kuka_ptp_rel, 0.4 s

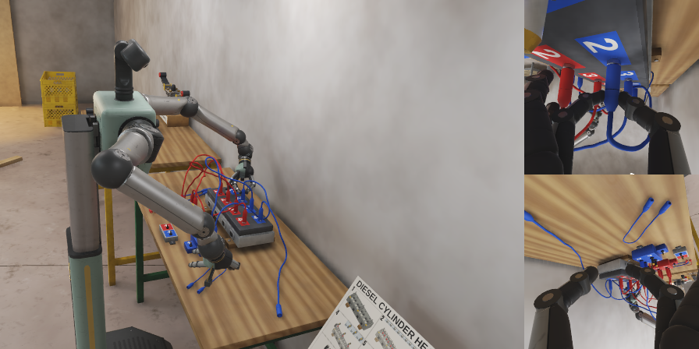R joints 68 119 -105 114 -31 34 -54, 282 -477 180, 40 56 -73, -80 60 1, 34, tips 0 -26 144, 23 103 129, 0 25 146, -23 103 129. L joints 86 25 -124 56 -30 66 -56, 597 95 158, -31 -74 -59, 92 -39 0, 10, tips 0 15 143, 23 -77 145, 0 -13 146, -23 -77 145. Torso joints 884. Base. Camera -190 -1623 1026, 42 82 -38, 90 -42 9

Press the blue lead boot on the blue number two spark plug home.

R: PTP_REL {A1 -0.02, A2 0.12, A3 -0.09, A4 0.05, A5 0.07, A6 0.04, A7 -0.11}
R: GRIP(34.1)
L: PTP_REL {A1 0.03, A2 0.14, A3 0.03, A4 0.23, A5 -0.01, A6 -0.15, A7 -0.06}
L: GRIP(12.5)
L: SET_thumb({thumb_x 0.0, thumb_y 14.0, thumb_z 5.4})
L: SET_middle({middle_x 0.0, middle_y -20.2, middle_z 9.0})
